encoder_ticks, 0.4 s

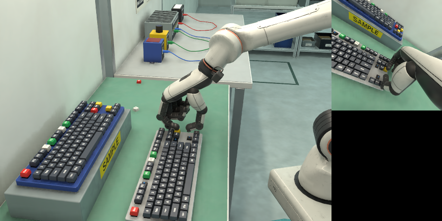R joints 26 -19 130 -8 43 -11, 460 -155 26, -5 9 -99, 89 -45 -9, 6, tips 24 46 155, 26 85 154, 9 62 105, -14 57 94, -30 55 85. Torso joints 322. Camera 680 687 564, -17 -86 -47, -98 20 0
2340,1830,3532,1961,2534,1921,6,24,46,155,26,85,154,9,62,105,-14,57,94,-30,55,85,322

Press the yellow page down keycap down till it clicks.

2348,1824,3499,1946,2596,1893,12,24,44,155,23,93,160,9,62,105,-14,57,94,-30,56,85,321
